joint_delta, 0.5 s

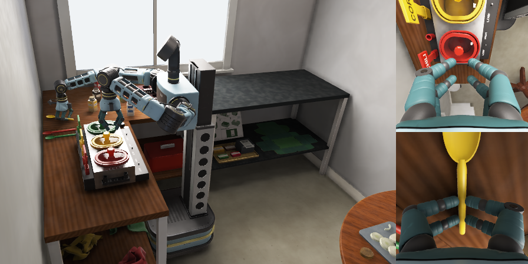R joints 94 34 -113 42 -72 78 -54, 617 -362 -2, 0 0 -100, -50 -87 0, 7, tips 19 -12 109, 19 12 108, -19 12 108, -19 -12 108. L joints 128 59 -95 99 -65 113 -136, 419 281 280, 0 0 -100, -100 1 0, 20, tips 19 18 131, 19 -18 131, -19 -19 131, -19 18 131. Torso joints 582. Base. Camera 576 1622 1013, -34 -80 -49, -93 35 6

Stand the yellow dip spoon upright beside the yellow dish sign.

R534507505512498534505493t500502499i500496498m500497498r500503498 L500500500501500500500499i500500500m500500500r500500500 B500500500
